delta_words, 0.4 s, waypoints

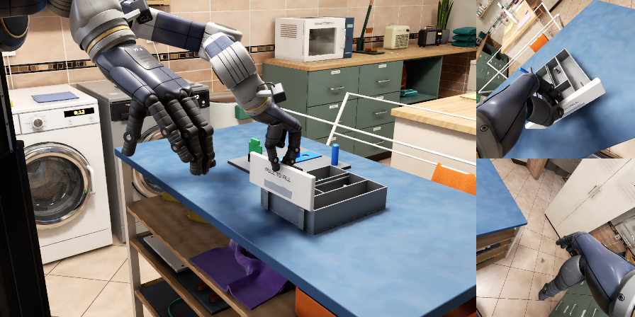R -93 188 568, 0 100 1, 90 0 -44, 96, tips 15 -12 123, 21 106 124, 4 106 125, -13 107 122, -28 104 102. L 87 332 928, -3 100 -2, -83 -3 -56, 6, tips 15 -33 124, 24 -54 125, 6 -54 125, -10 -42 56, -22 -42 51. Base. Camera 463, 0 32 95, 100 1 0

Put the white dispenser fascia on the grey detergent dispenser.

R right 0 tipaway 0 L down 7 away 1 tipaway 1 cw 1 tipright 1 close 6t501480493i497508496m500511495r500500500l501501501 B500500500
